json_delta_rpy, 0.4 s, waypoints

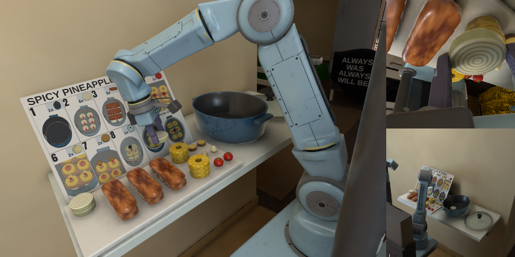R 419 237 115, -13 -12 -98, 71 -70 -1, 52. Camera -124 479 432, 73 -50 -46, -61 -79 -11

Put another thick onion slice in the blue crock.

{"arm": {"position": {"x": 14.0, "y": -143.6, "z": 17.9}, "rotation": {"roll": -0.3, "pitch": -0.1, "yaw": 0.0}, "grip": 0.68}}
